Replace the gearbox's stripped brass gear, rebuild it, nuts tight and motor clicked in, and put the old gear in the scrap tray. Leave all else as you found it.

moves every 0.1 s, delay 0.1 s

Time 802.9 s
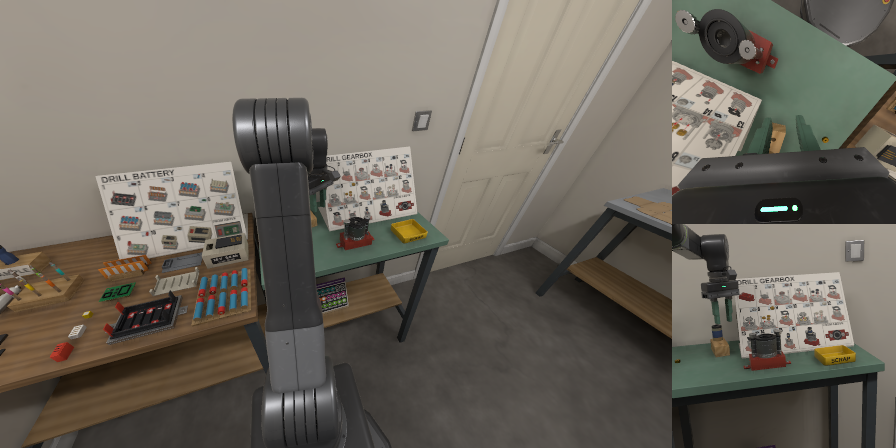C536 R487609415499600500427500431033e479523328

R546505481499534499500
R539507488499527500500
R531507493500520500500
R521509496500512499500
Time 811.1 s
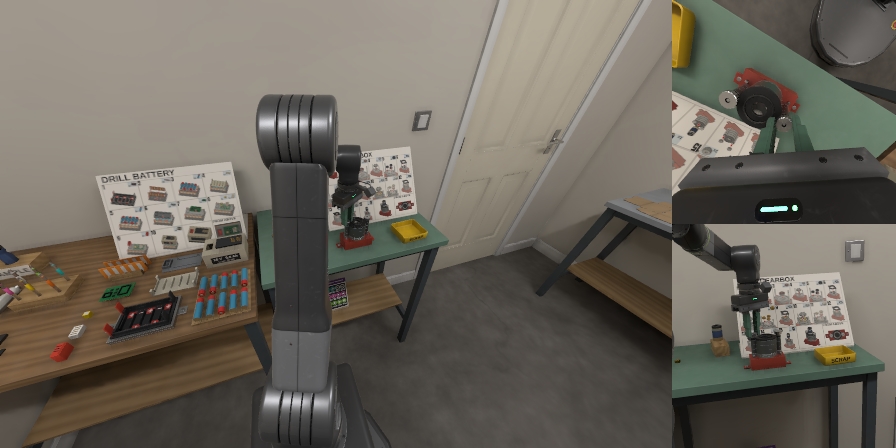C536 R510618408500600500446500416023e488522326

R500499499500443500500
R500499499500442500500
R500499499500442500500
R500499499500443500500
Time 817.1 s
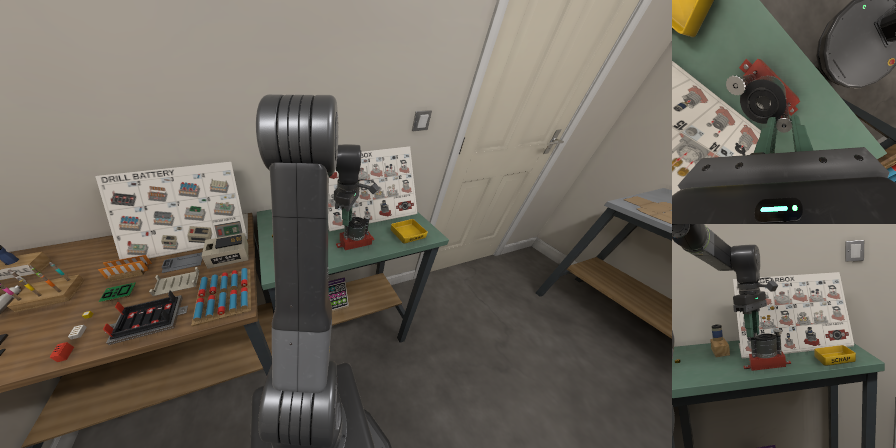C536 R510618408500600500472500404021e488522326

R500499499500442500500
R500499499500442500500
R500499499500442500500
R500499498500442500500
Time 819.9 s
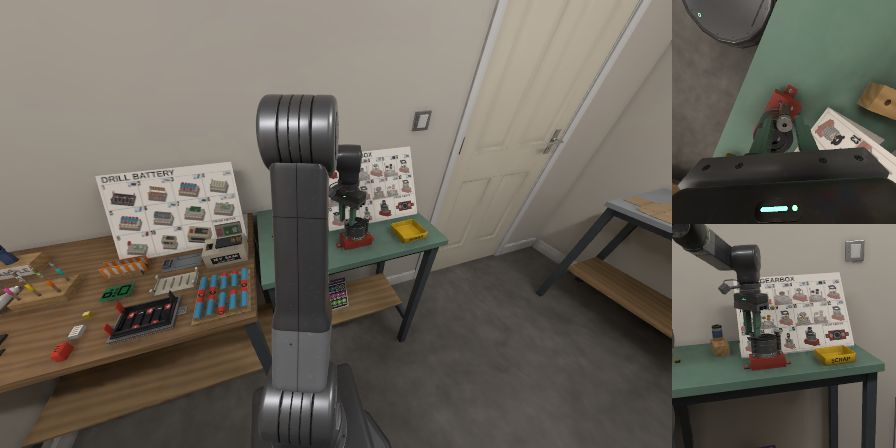C536 R510618408500600500428500569030e488522326

R499499499500558500500
R500499499500558500500
R500499499500557500500
R500500499500557500500
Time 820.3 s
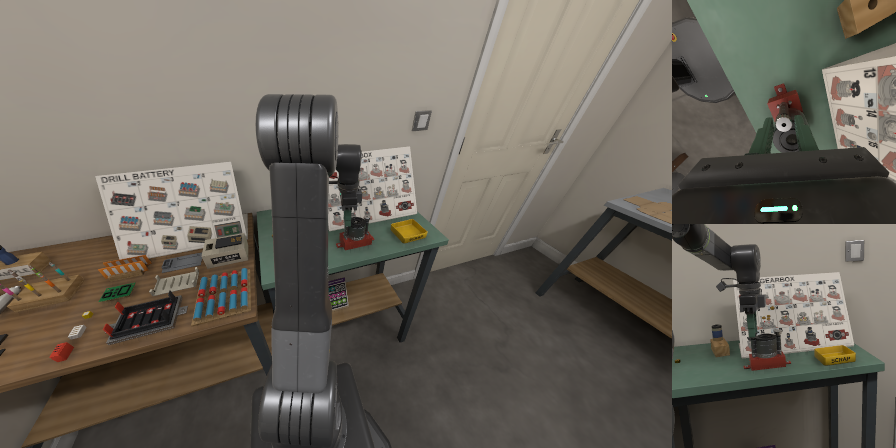C536 R510618408500600500504500600030e488522326

R499500499500557500500
R499499499500557500500
R500499499500557500500
R500499498500558500500
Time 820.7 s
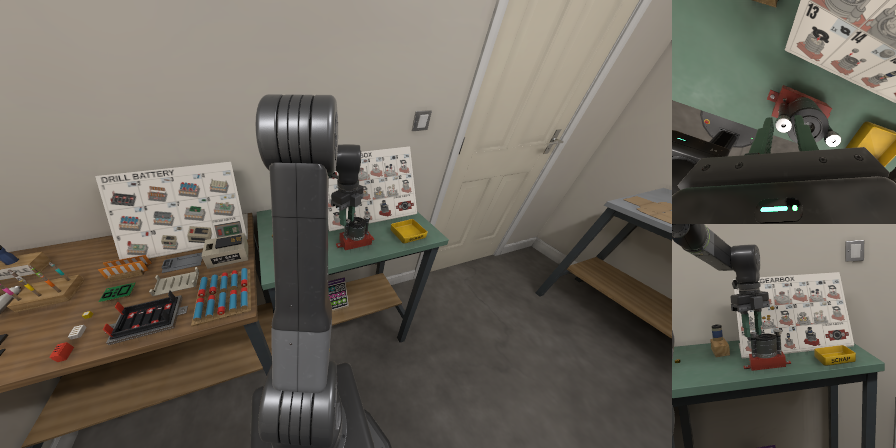C536 R510618408500600500577500564030e488522326

R500499498500558500500
R499499499500557500500
R499499499500557500500
R500500499500557500500
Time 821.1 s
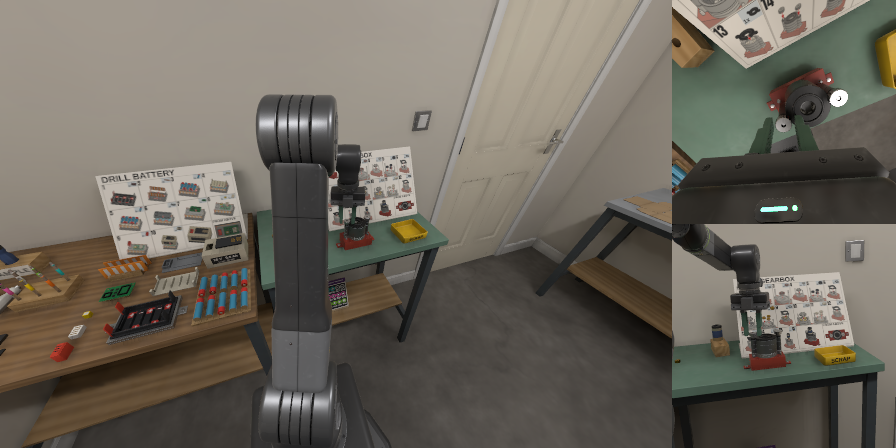C536 R510618408500600500599500485030e488522326

R500499499501558500500
R500499499501558500500
R499499499500557500500
R499500499500557501500
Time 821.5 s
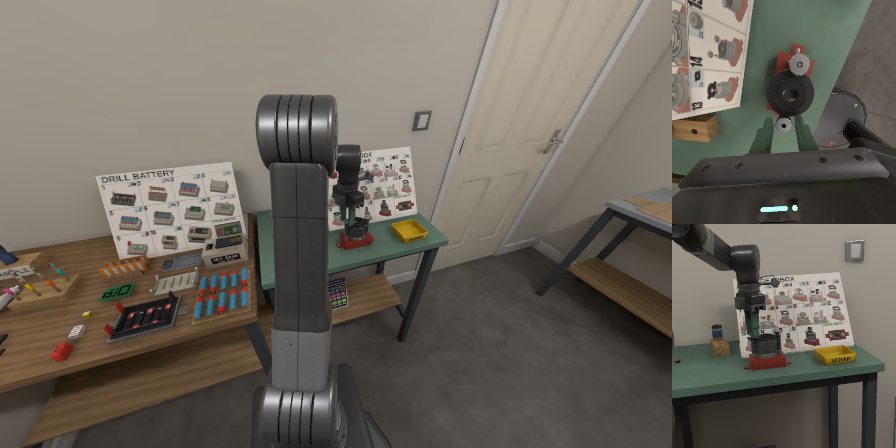C536 R510618408500600500554500416030e488522326

R500500499500557500500
R500499498500557500500
R500499499500557500500
R500499499501558500500
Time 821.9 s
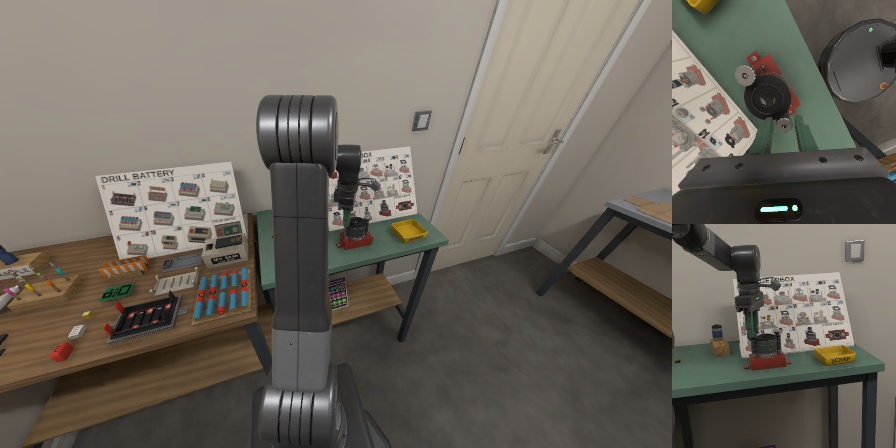C536 R510618408500600500473500404030e488522326

R500499499501558500500
R499499499500553500470
R499499499500534500500
hold
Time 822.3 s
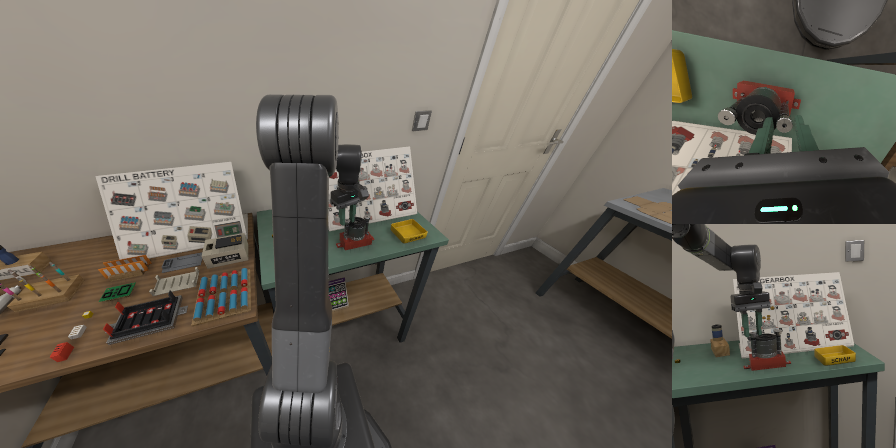C536 R510618408500600500413500451030e488522326

hold
R500499499500500500500
hold
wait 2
R500499499500476500500
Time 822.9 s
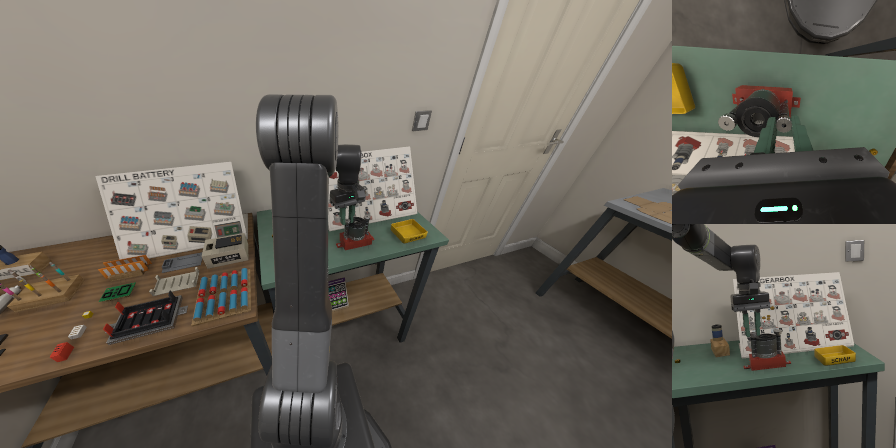C536 R510618408500600500410500456021e488522326

R500499499500453500500
R500499499500444500500
R500499499500443500500
R500499499500442500500
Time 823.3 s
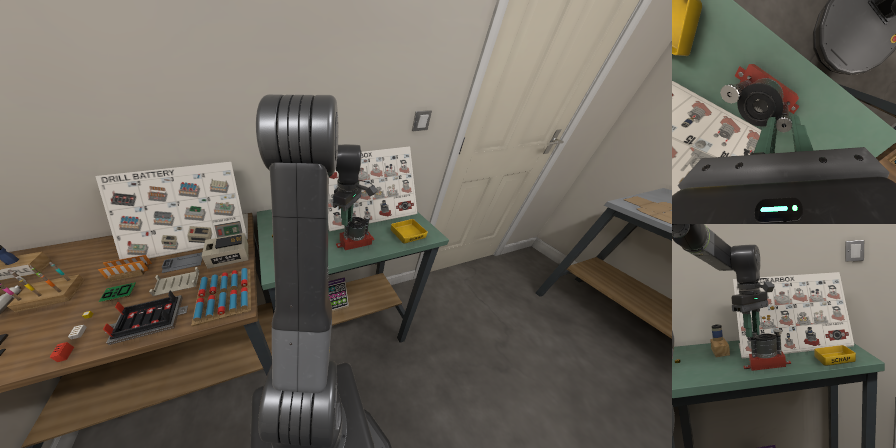C536 R510618408500600500455500411021e488522326

R500499499500442500500
R500499499500443500500
R500499499500443500500
R500499499500443500500
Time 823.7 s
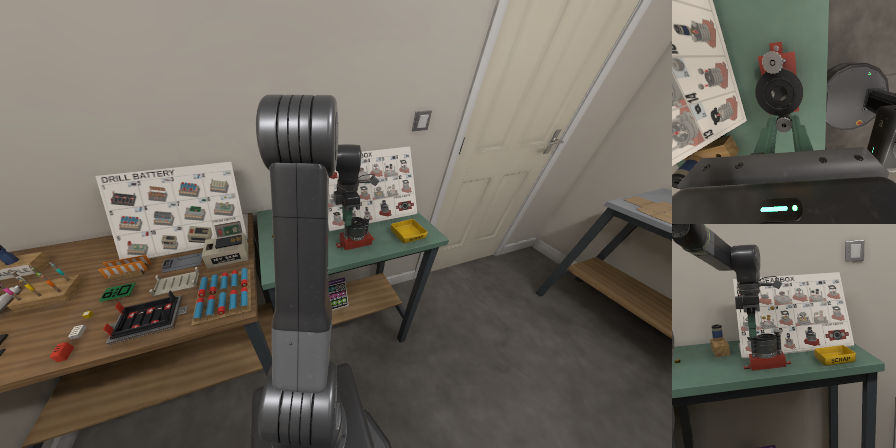C536 R510618408500600500537500407021e488522326

R500499499500442500500
R500499499500442500500
R500499499501443500500
R500499499501443500500
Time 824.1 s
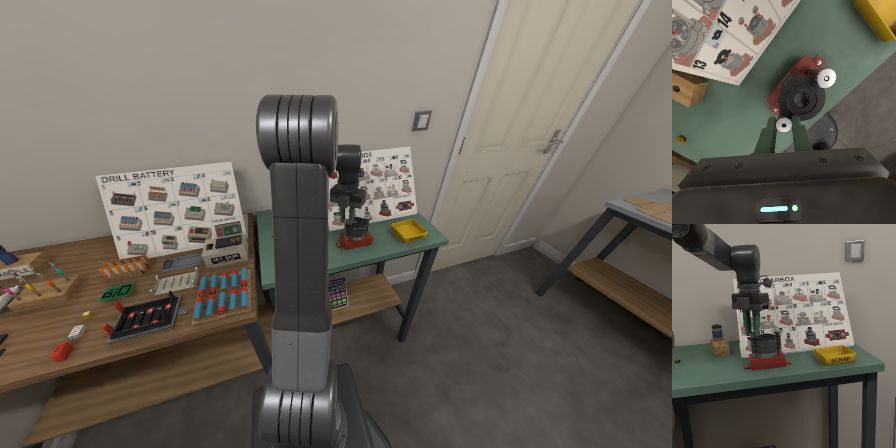C536 R510618408500600500594500467021e488522326

R500499499500442500500
R500499499500442500500
R500499499500443500500
R500499499500443500500
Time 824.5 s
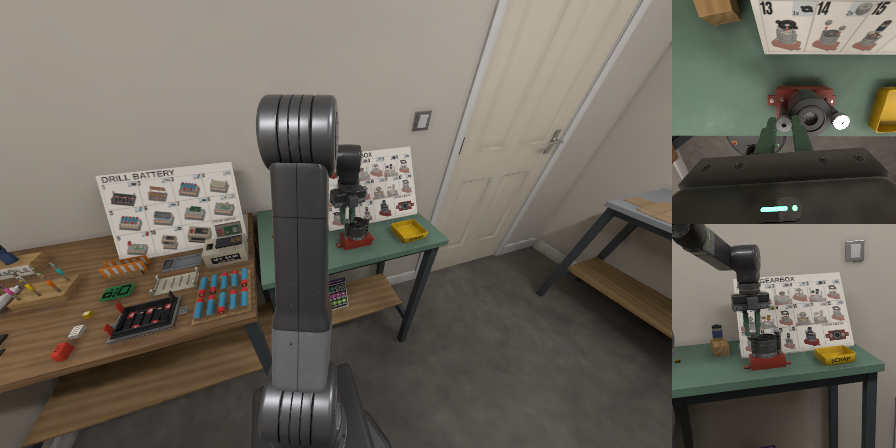C536 R510618408500600500587500549021e488522326

R500499499500443500500
R500499499500443500500
R500499499500442500500
R500499499500442500500
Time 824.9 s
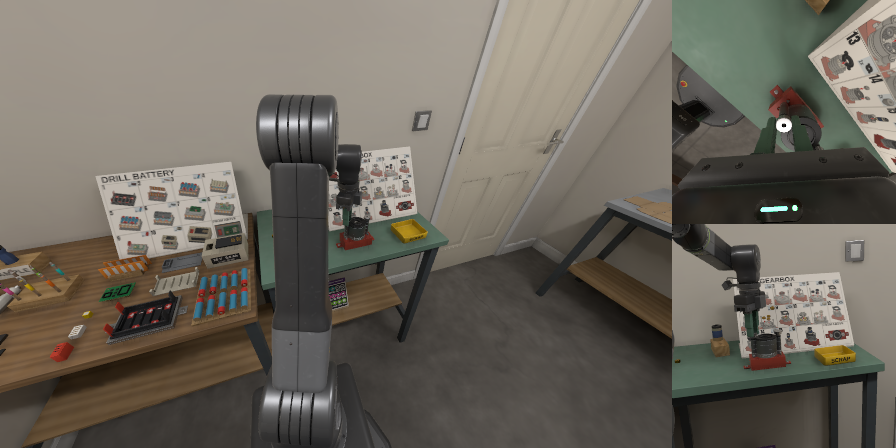C536 R510618408500600500522500598021e488522326

R500499499500443500500
R500499499500443500500
R500499499501442500500
R500499499501442500500
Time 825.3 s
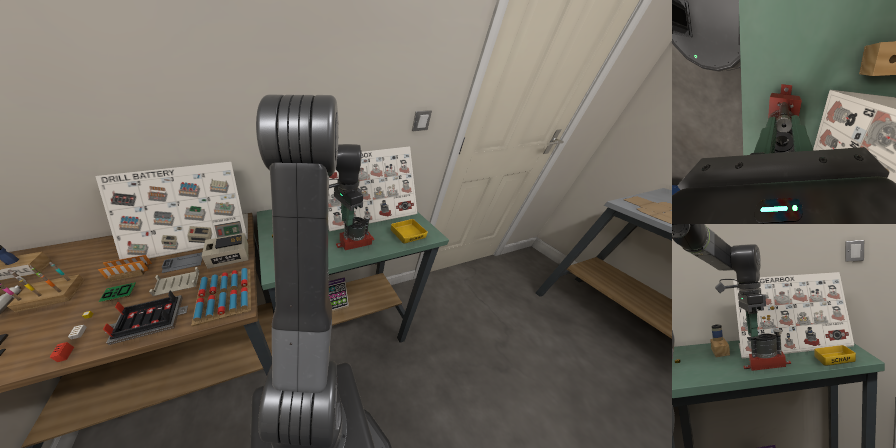C536 R510618408500600500441500581021e488522326

R500499499500447500510
R500499499500466500509
hold
hold
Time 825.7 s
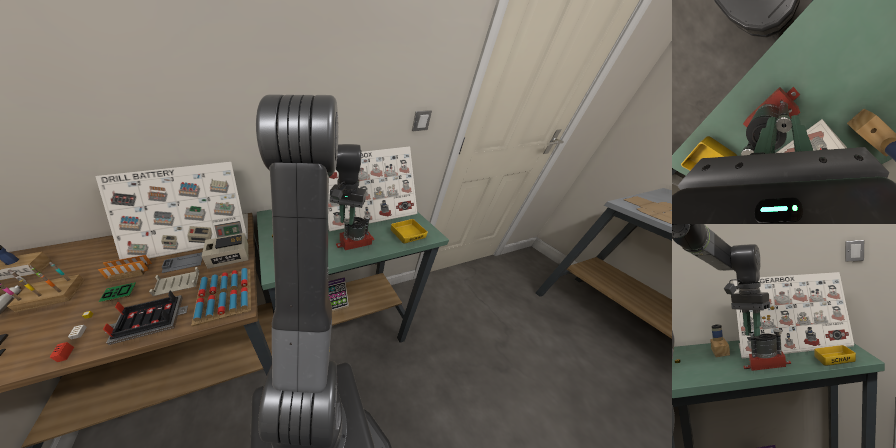C536 R510618408500600500405500532021e488522326

hold
hold
R499499499500504500500
R499499499500523500500
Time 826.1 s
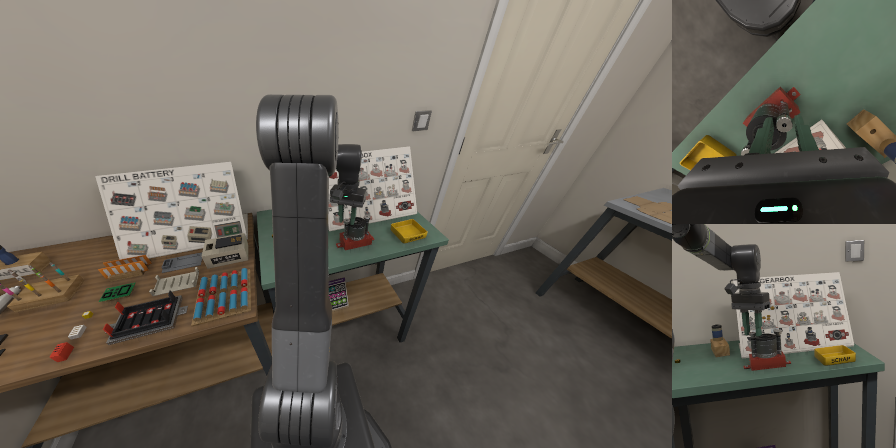C536 R510618408500600500405500533030e488522326

R500500499500545500500
R500500498500556500500
R500499498500558500500
R499499499500558500500
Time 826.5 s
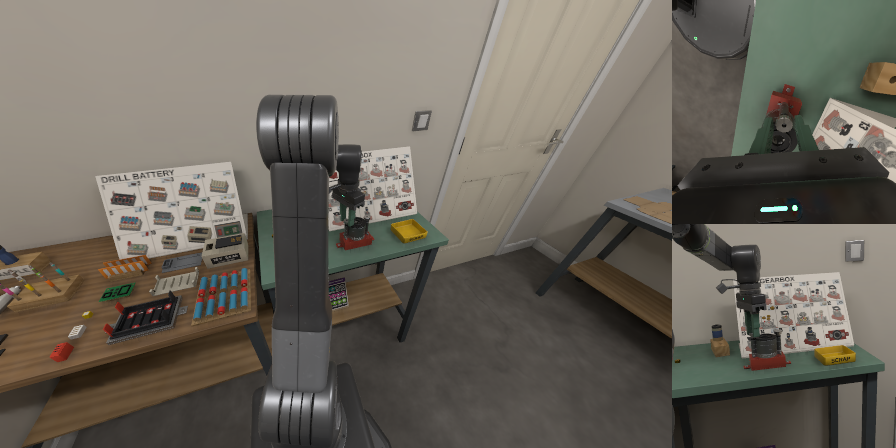C536 R510618408500600500444500583030e488522326

R500499499500558500500
R500499499500558500500
R500499499500558500500
R499499499500558500500
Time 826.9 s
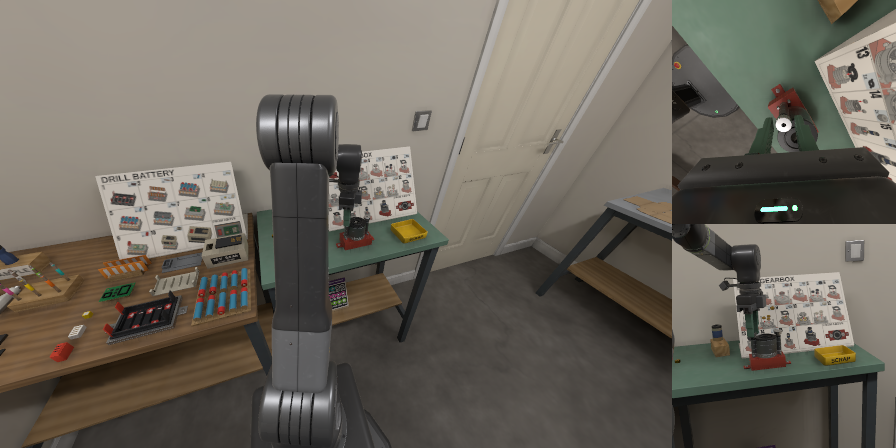C536 R510618408500600500526500597030e489522326

R499500499500558500500
R500500498500558500500
R500499498500558500500
R500499499500558500500
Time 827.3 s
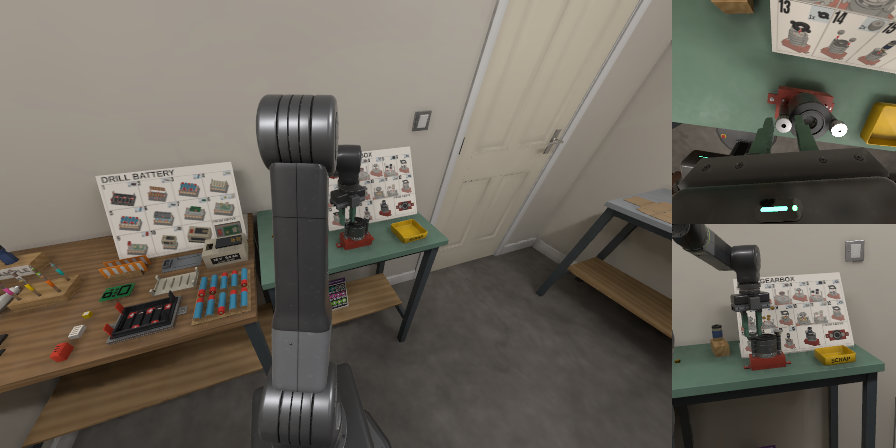C536 R510618408500600500590500544030e488522326

R499499499500558500500
R499500499500558500500
R500499499500558500500
R500499499500559500500
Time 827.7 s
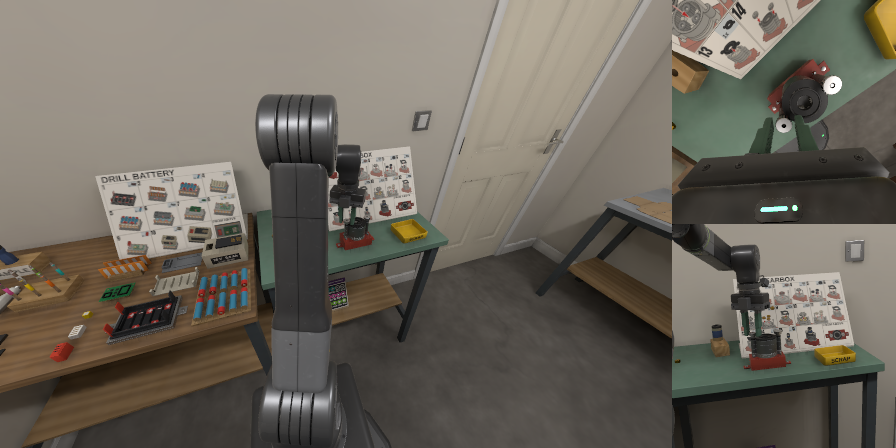C536 R510618408500600500592500461030e488522326

R500499499500559500500
R499499499500558500500
R500499499500558500500
R500500499501558500500
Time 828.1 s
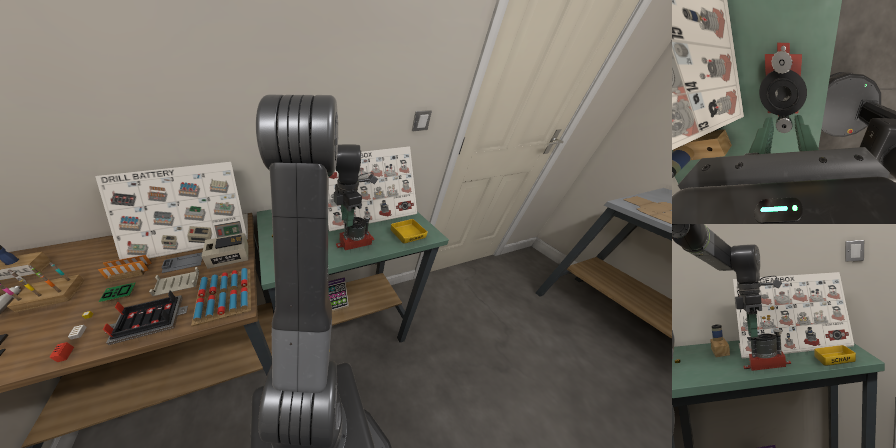C536 R510618408500600500530500405030e488522326

R500500498501554500470
R499499498500534500500
R499499499500513500500
hold
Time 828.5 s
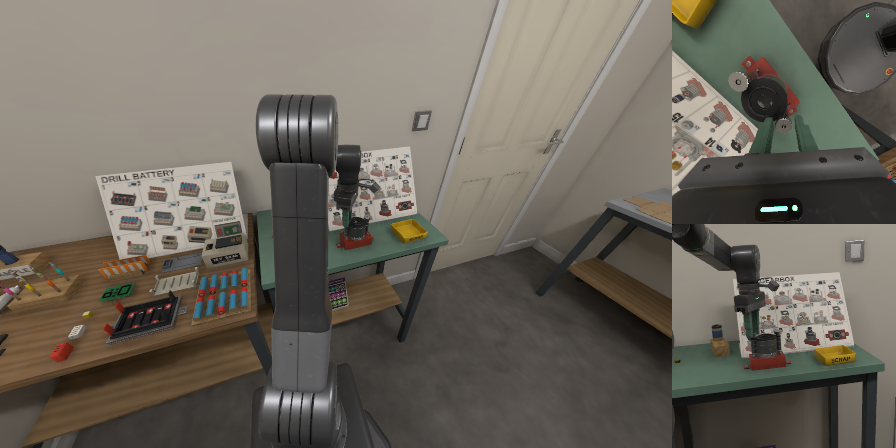C536 R510618408500600500468500405030e488522326

R500499499
hold
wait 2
R500499499500476500500
R500499499500452500500
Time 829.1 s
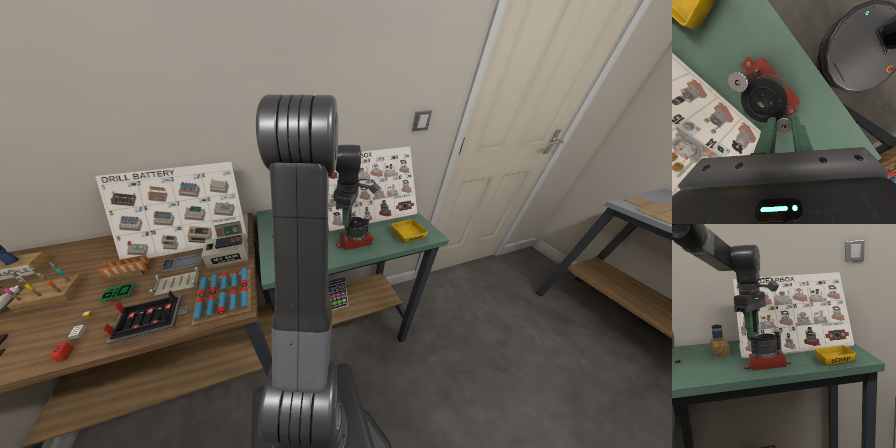C536 R510618408500600500471500404021e488522326

R500499499500442500500
R500499499500442500500
R500499499500442500500
R500499499500441500500
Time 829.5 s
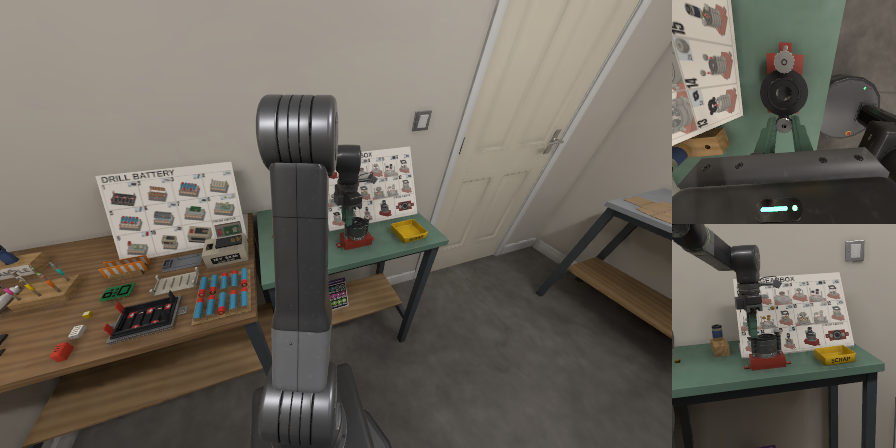C536 R510618408500600500552500415021e488522326

R500499499500441500500
R500499499500442500500
R500499499500442500500
R500499499500441500500
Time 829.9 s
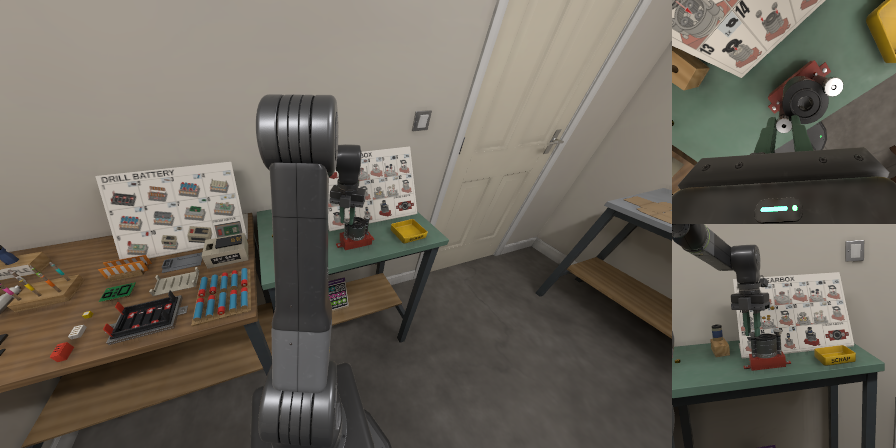C536 R510618408500600500599500484021e488522326

R500499499500441500500
R500499499500441500500
R500499499500442500500
R500499499500442500500
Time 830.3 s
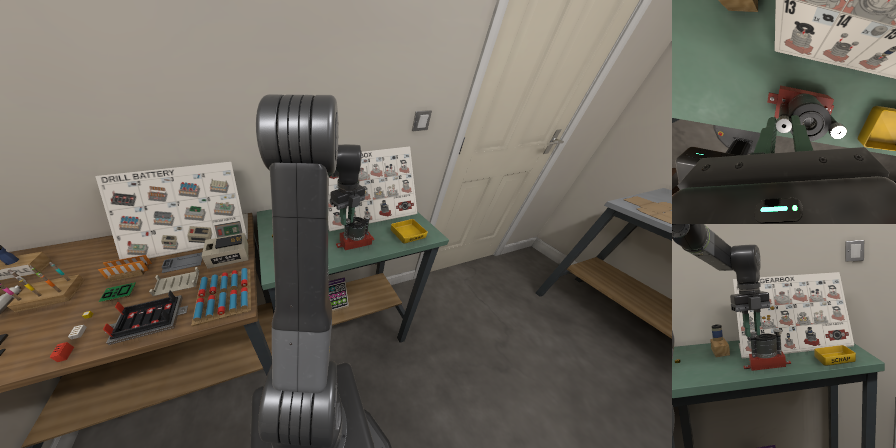C536 R510618408500600500576500565021e488522326

R500499499500441500500
R500499499500441500500
R500499499500442500500
R500499499500442500500
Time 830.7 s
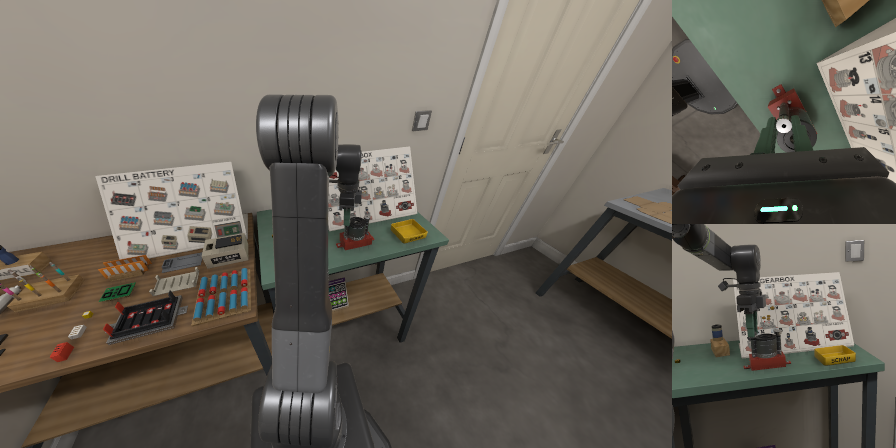C536 R510618408500600500500500600021e488522326

R500499499500441500500
R500498499501445500500
R500495499501465500500
R500493498
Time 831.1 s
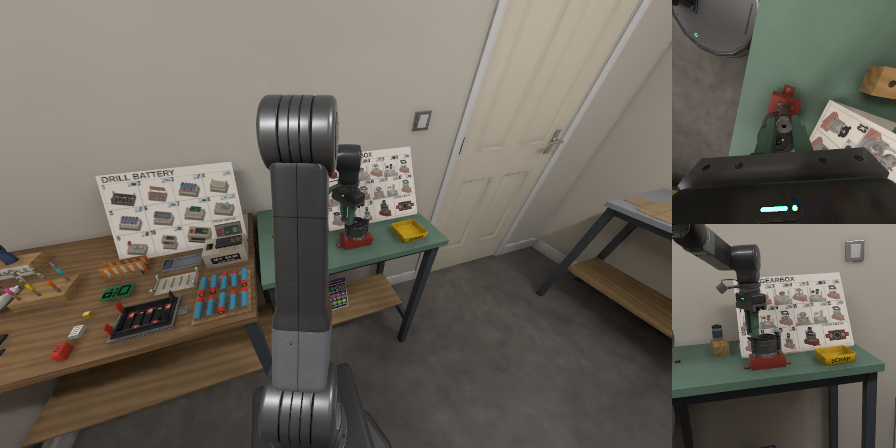C536 R510618408500600500428500570021e488522326

R500495499
R500498499500500500500
R500499499
hold
R500498499
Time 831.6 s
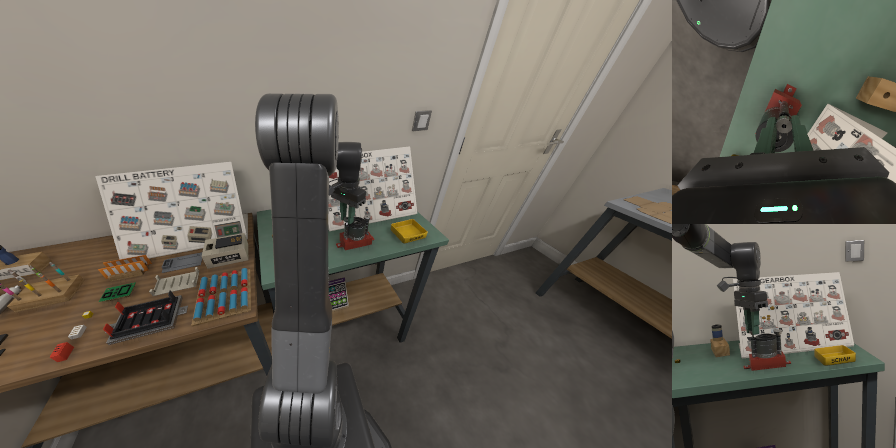C536 R510616408500600500425500566021e488521325

R500493499
R499487499500502500500
R497487499500513500500
R495491499500526500500
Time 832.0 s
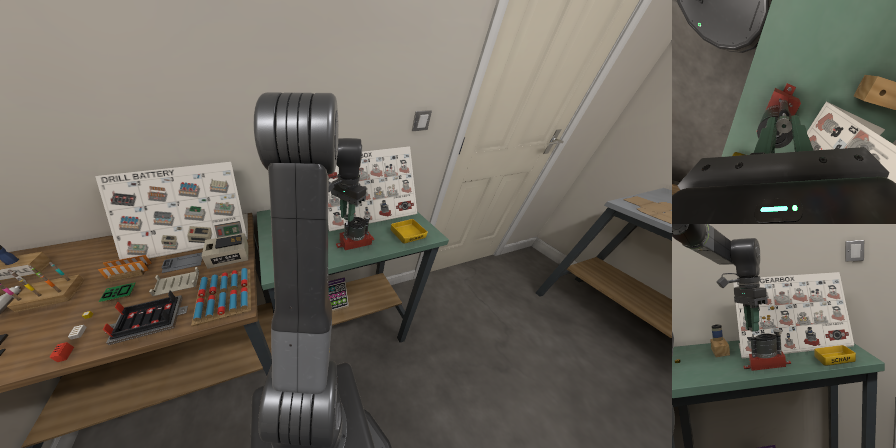C536 R510613408500600500427500569021e488521324

R492494498500539500500
R490495498500549500500
R490497499500554500500
R490499499500555500500
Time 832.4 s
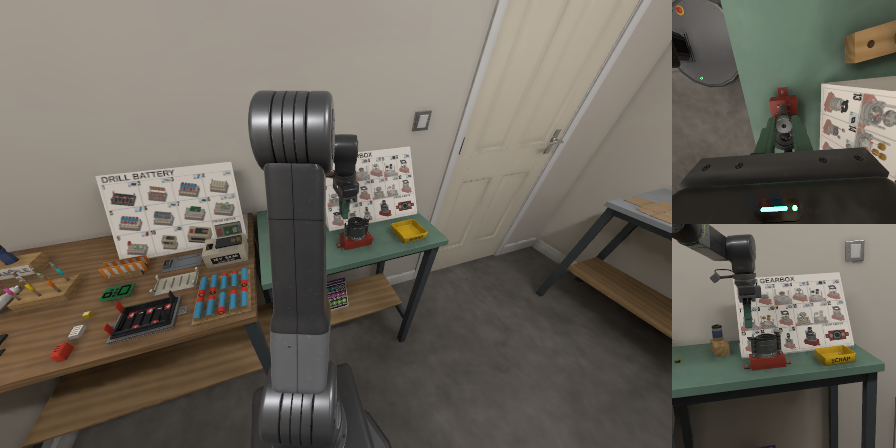C536 R506611408500600500480500598021e487520323

R490501499500555500500
R490502498500555500500
R490503498500556500500
R490503499500556500500
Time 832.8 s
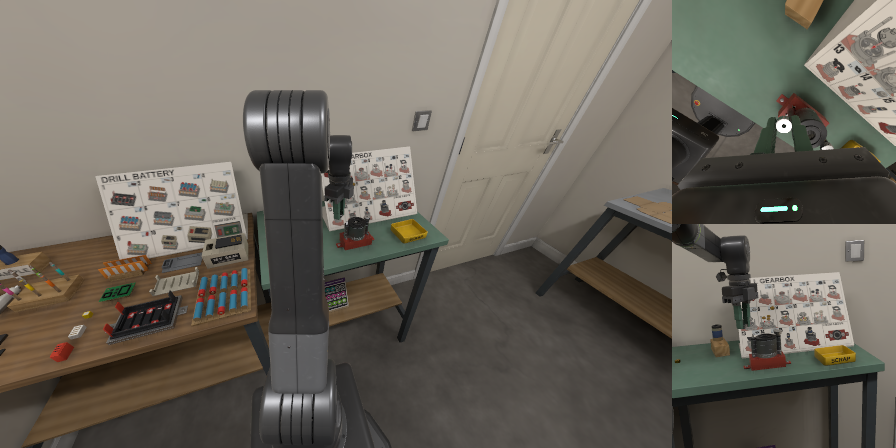C536 R502612408500600500558500582021e486520322

R490504499500555500500
R490506499500555501500
R490507499500556501500
R490508499500556500500
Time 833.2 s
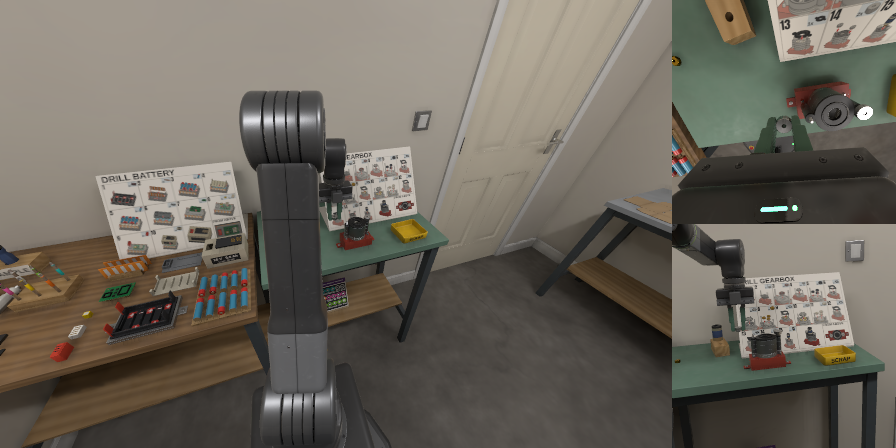C536 R498614408500600500599500514021e484520323

R490509499500555500500
R490511499500555500500
R490514499500556500500
R490517498500556500500
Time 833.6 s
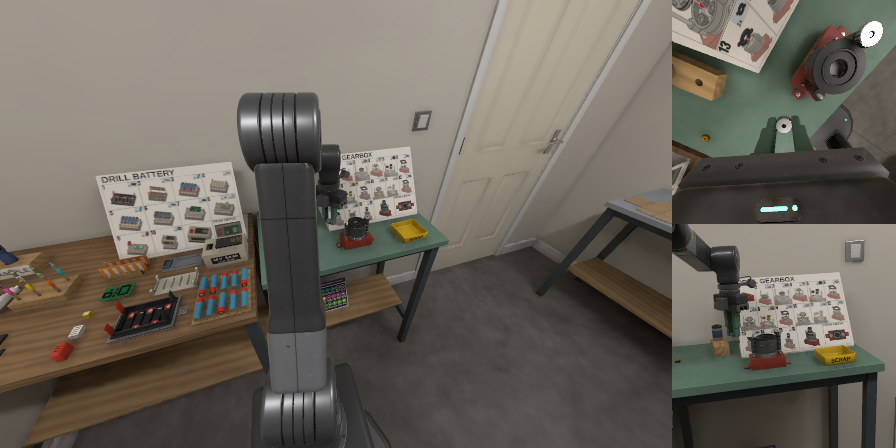C536 R494619408500600500578500437021e483521324

R490522499501555500500
R490527499501552500500
R492531499500543500500
R495532499500532500500
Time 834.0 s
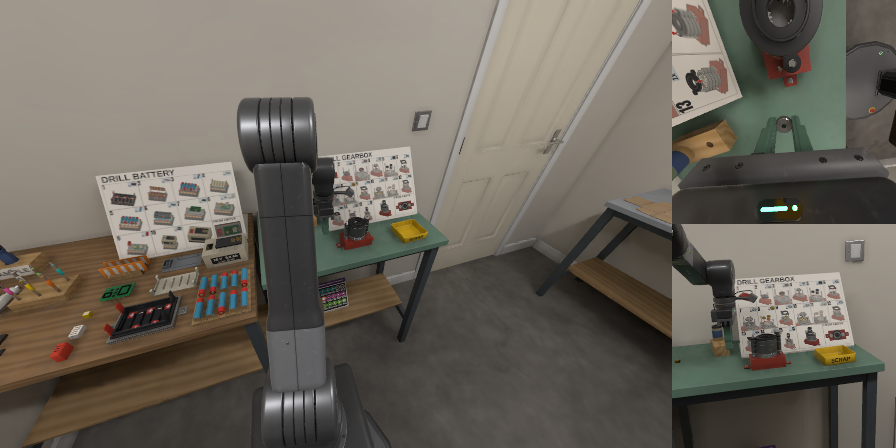C536 R490630408500600500511500401021e481523328

R497529499500518500500
R498523498501508500500
R499516498
R500512499
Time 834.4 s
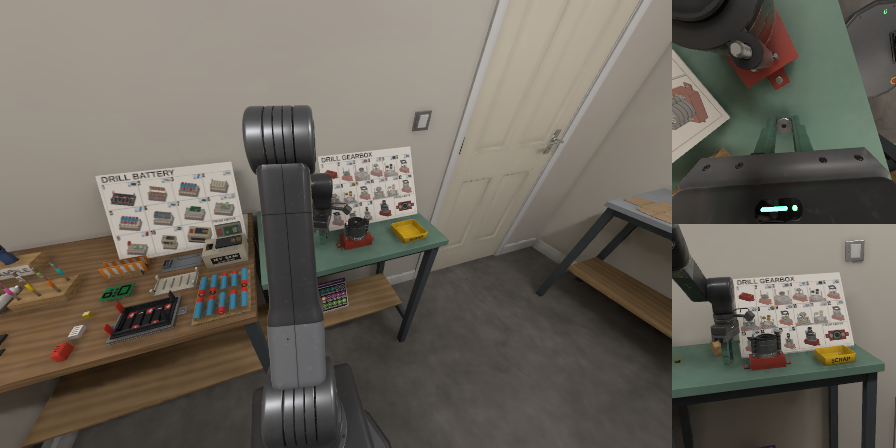C536 R489641407500600500487500401021e480526334

hold
hold
R500500499500500500500
hold
hold
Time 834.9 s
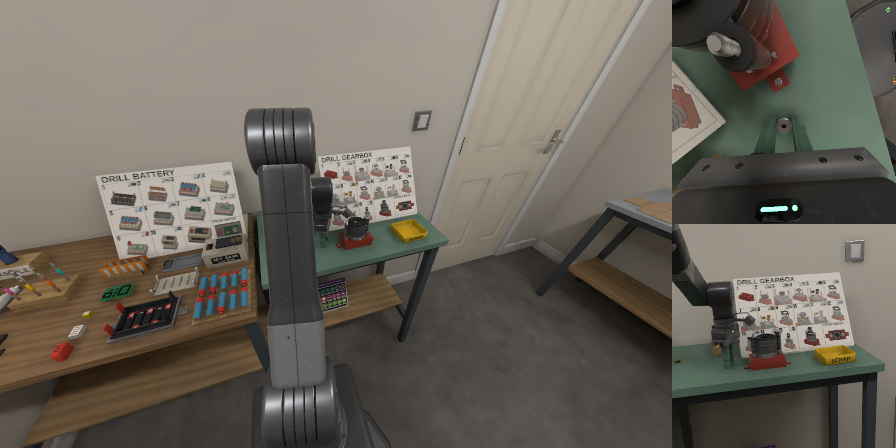C536 R489644407500600500487500401021e480527335

hold
R500499499500500500512
hold
hold
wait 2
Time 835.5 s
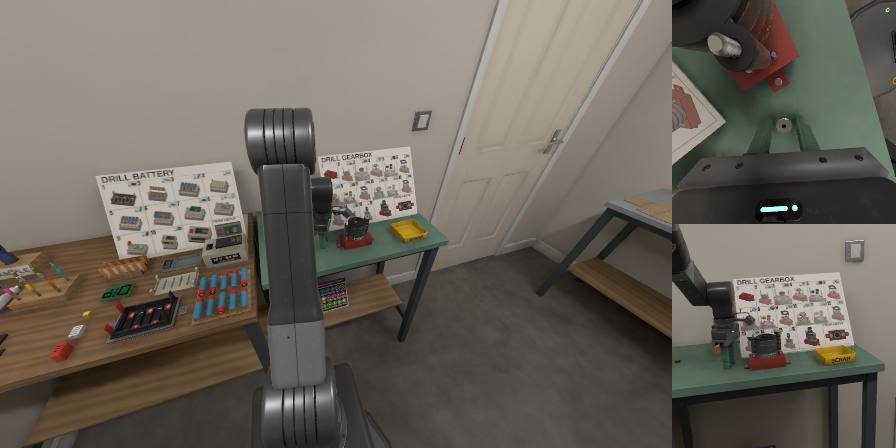C536 R489644407500600500487500401033e480527335

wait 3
R500490499
R501479500500501500500
R503465500500503500500
R508455501500508500500
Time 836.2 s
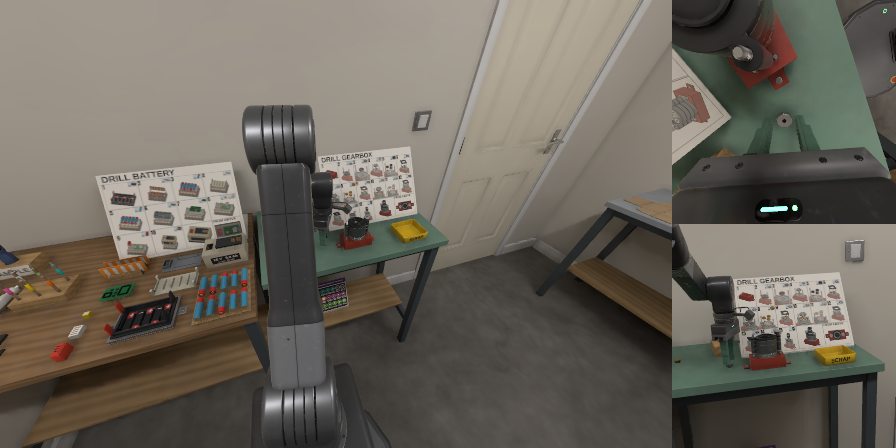C536 R489638407500600500486500401033e480526333

R518449502500518500500
R529449504500529500500
R541457506500540500500
R550468508500548500500
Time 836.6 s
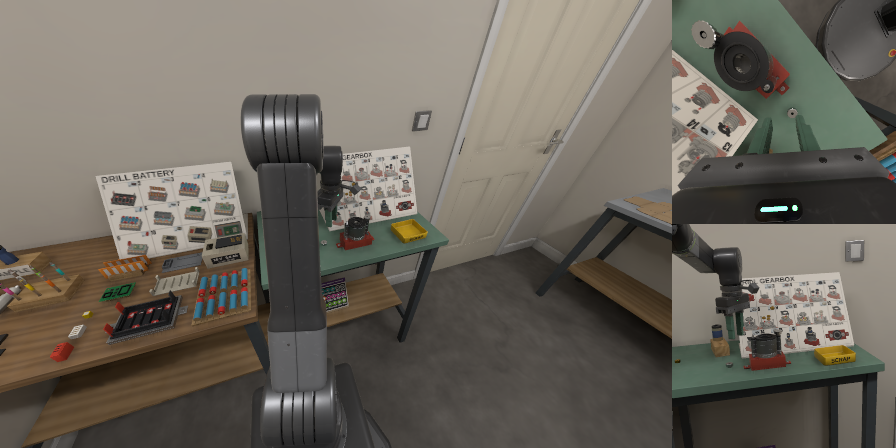C536 R498617409500600500455500411033e484522326

R553482508500551500500
R550492508500550500500
R543500506500543500500
R534506505500534500500
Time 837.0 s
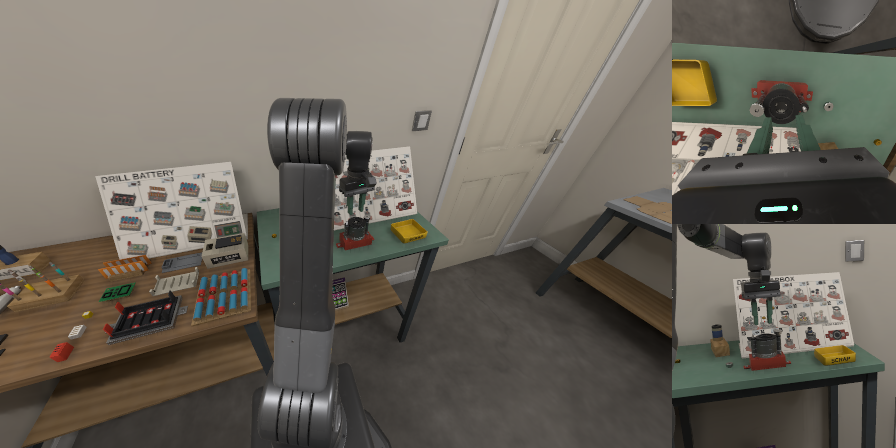C536 R520610413499600500407499463033e491523328

R522511503500523499500
R513514501500513499500
R505514500500506499500
R501512499500502500467
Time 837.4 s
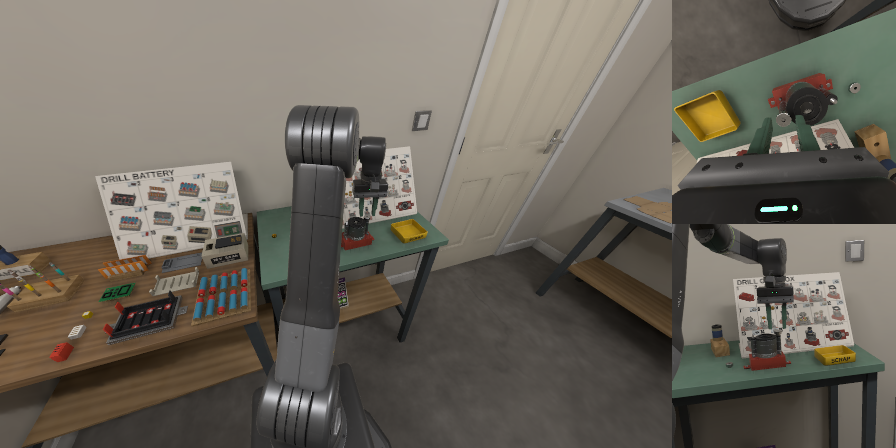C536 R529616414500600500400500493033e496526333

R499507499
hold
hold
hold
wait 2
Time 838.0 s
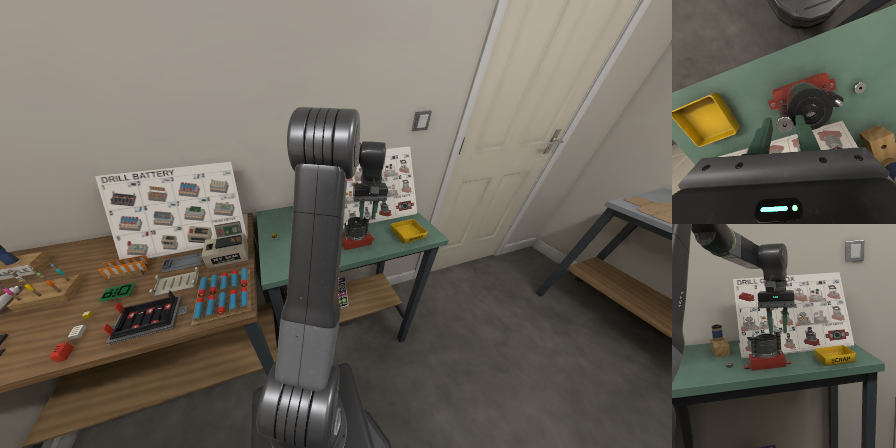C536 R529618415500600500400500493033e496527334

hold
hold
hold
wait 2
R500499499501490499500
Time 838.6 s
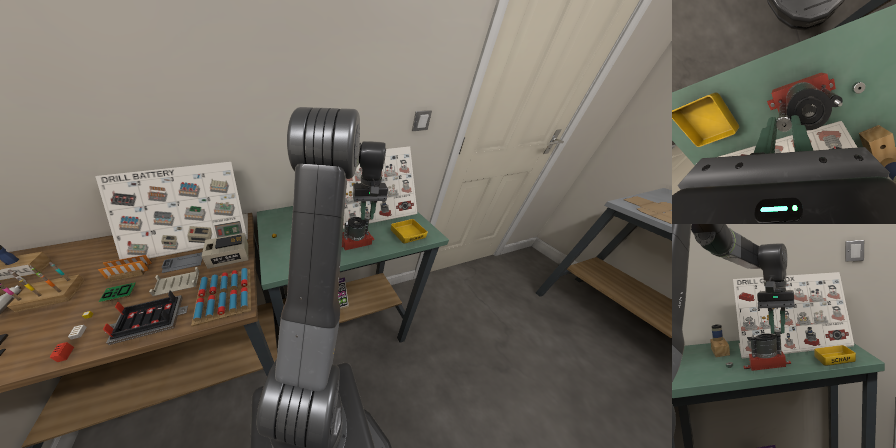C536 R529618415499600500400499493021e496527334

R500499499501478499500
R500499499500462500500
R500499499500449500500
R500499499500443500500
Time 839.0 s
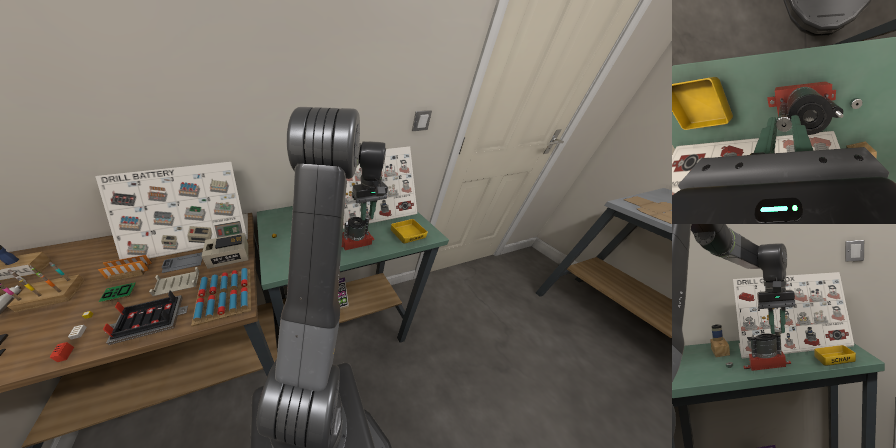C536 R529618415500600500407500463021e496527334

R500499499500442500500
R500499499500442500500
R500499499501442500500
R500499499501442500500
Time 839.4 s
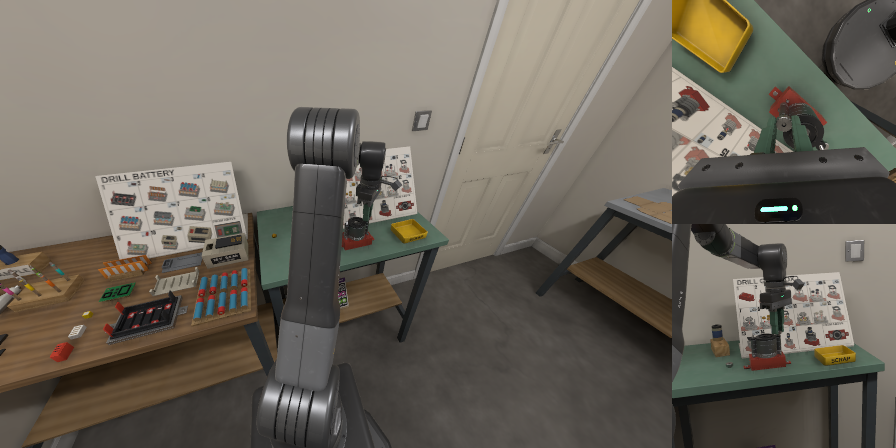C536 R529618415500600500466500406021e496527334

R500499499500442500500
R500499499500441500500
R500499499501441500500
R500499499501442500500
